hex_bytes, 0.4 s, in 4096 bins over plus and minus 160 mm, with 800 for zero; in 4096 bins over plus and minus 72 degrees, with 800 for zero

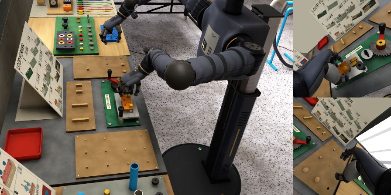R -125 748 1460, 0 100 0, -93 0 -37, 52, tips 15 13 125, 23 80 125, 7 81 126, -10 40 66, -22 39 60. L -17 810 1090, 0 100 0, 98 0 20, 31, tips 15 -15 124, 15 -79 125, 6 -44 74, -10 -40 64, -21 -39 58. Base. Camera 890, 5 60 80, 100 -8 0

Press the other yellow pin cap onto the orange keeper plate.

8008008008008008007488008008008008008008008008008008008008008008008017FD76E800800800AA18008008008017EF8018008008008008008007FD7FF80E800800800
